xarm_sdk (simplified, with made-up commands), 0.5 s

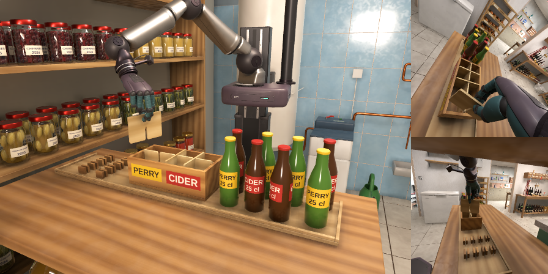R 585 -225 207, 0 0 -100, 45 89 0, 0, tips 15 39 124, 24 54 125, 7 53 125, -10 43 56, -22 42 51. Camera 1387 251 410, -91 -31 -28, -32 95 0
arm.set_servo_cartesian([585.5, -225.2, 207.3, -180.0, 0.0, 153.0])
arm.set_gripper_position(0)
arm.move_thumb(15.5, 38.6, 124.1)
arm.move_index(23.5, 53.9, 125.2)
arm.move_middle(7.3, 53.3, 125.2)
arm.move_ring(-9.8, 42.6, 56.4)
arm.move_little(-21.9, 41.5, 50.9)

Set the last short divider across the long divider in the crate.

arm.set_servo_cartesian([604.5, -171.2, 191.5, -180.0, -0.1, 172.1])
arm.move_thumb(16.2, 52.9, 119.0)
arm.move_index(21.5, 46.3, 122.5)
arm.move_middle(6.0, 45.1, 121.2)
arm.move_ring(-9.9, 42.0, 56.8)
arm.move_little(-21.3, 40.8, 51.3)
